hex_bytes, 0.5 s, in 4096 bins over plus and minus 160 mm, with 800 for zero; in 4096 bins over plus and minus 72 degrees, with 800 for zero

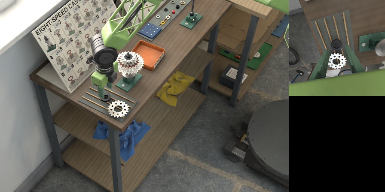R -142 1372 1135, -4 100 2, 51 0 86, 46. Base. Camera 1427, 1 78 63, 100 -1 0

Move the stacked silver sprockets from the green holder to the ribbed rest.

7DE9B227380B8097B25A0800800800
